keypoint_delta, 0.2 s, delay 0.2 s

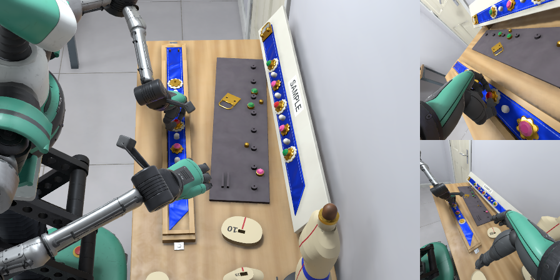R -52 1027 872, -23 91 36, 77 -6 64, 96, tips 15 -12 123, 21 106 124, 4 106 125, -13 107 122, -28 104 102. L -64 1279 1312, 1 100 0, -43 0 -90, 7, tips 16 -32 106, 19 -62 108, 7 -45 64, -10 -43 57, -22 -42 51. Base. Camera 1305, 2 71 70, 100 -2 0

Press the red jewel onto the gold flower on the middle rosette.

R501500501500500500500500500t500500500 L499517502500500506494500494t505474483i505527480m500500499r500501499l500500500 B500500500
